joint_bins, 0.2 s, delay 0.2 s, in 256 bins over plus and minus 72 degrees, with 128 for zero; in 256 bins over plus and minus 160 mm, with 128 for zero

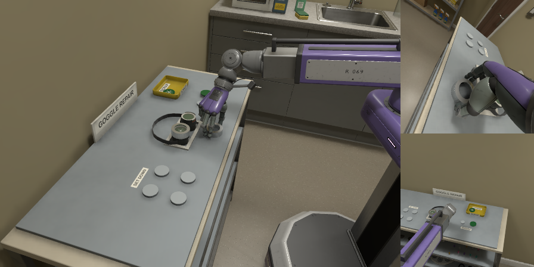R joints 19 81 79 37 -74 -84, 623 -75 873, 0 0 -100, 55 83 0, 66, tips 15 7 122, 24 88 123, 6 88 123, -9 31 78, -18 32 70. Torso joints 663. Base. Camera 686 752 1467, -2 -80 -60, -100 -2 5

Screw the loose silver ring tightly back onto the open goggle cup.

128 128 128 128 128 128 153 128 133 128 128 125 128 128 124 128 128 128 128 128 128 128 128 128 128 128
